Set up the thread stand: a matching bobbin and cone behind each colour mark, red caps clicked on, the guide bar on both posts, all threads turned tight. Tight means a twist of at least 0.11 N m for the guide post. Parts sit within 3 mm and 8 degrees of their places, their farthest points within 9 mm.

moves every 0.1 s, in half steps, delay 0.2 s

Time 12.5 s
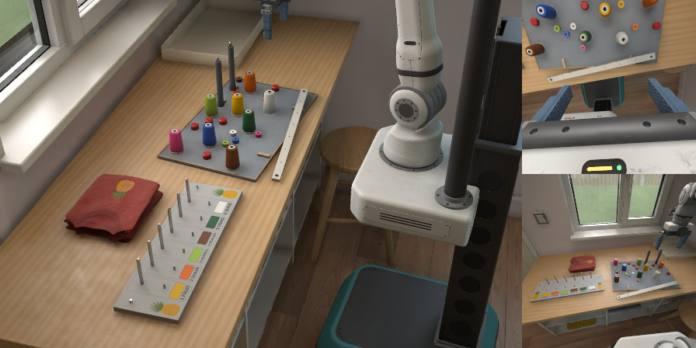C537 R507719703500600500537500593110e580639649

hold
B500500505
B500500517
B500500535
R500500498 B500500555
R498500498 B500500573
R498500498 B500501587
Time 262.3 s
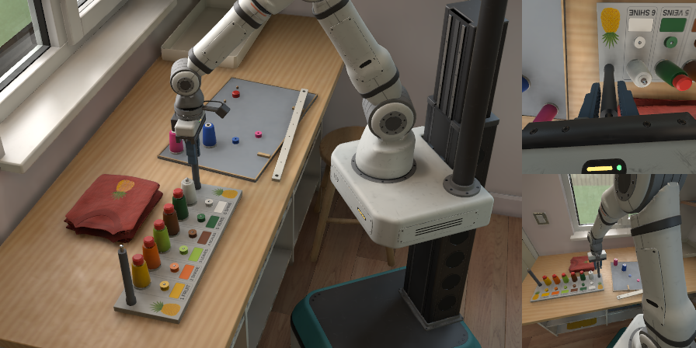C537 R454767621501600500482500402019e525650625

hold
R500500500500544500497
R500500500500588500500
R500500500502608500500
R500500500502608500500
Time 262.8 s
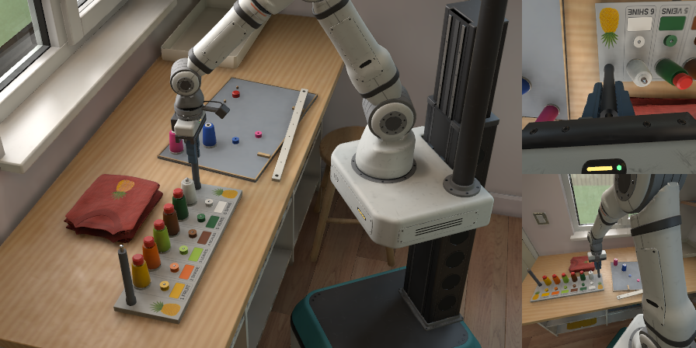C537 R454767621501600500463500407017e525650625

R500500500502608500500
R500500500502610500500
R500500502502610500500
R500500500502610500500
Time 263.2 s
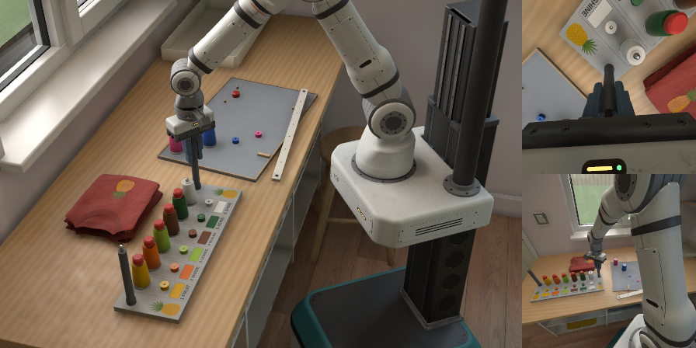C537 R454768621501600499409500460017e525650625

R500500500502608498500
R500500500502608498500
R500500500502610498500
R500500500502610498500
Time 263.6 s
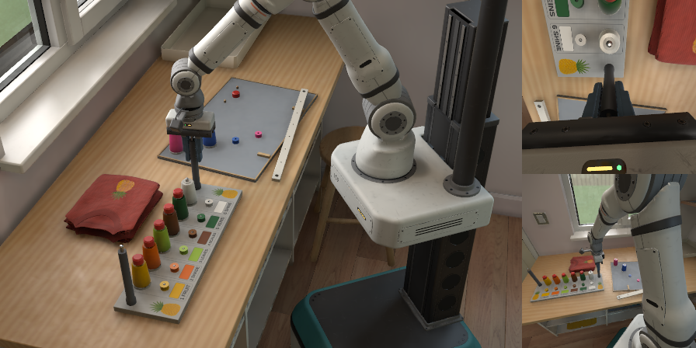C537 R454768621501600499407501536017e525650625

R500500500502608498500
R500498500502608498500
R500498500502610498500
R502498500500610498500
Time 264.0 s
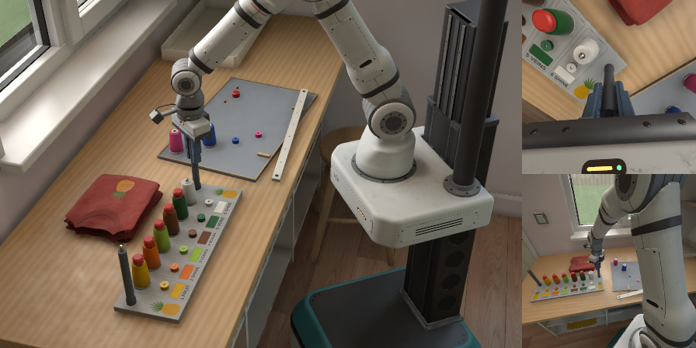C537 R454768621500600499458501591017e526650625

R502498500500610498500
R500498500500608496500
R500498500500608496500
R500498500500610498500
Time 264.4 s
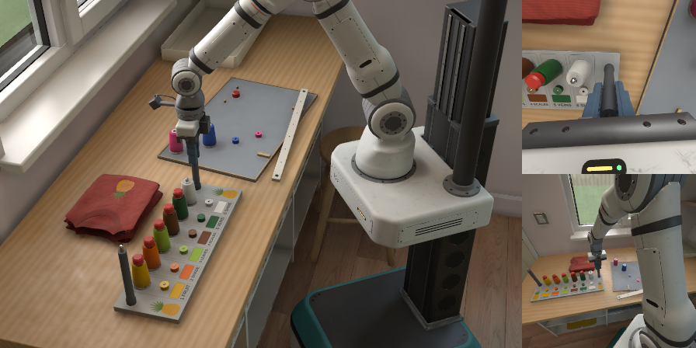C537 R454768621500600500535500594017e526650625

R502498500500610498500
R502498500500610498500
R502498500500610498500
R502498500500608498500
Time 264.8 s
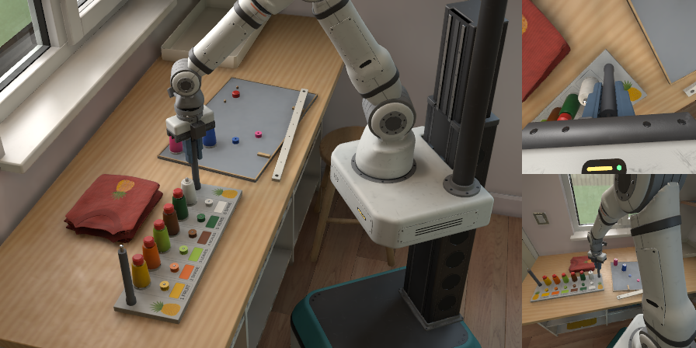C537 R454768621501600500590500543017e525650625

R502498500500608500500
R502498500500610500500
R500498500500610498500
R500498500500610498500
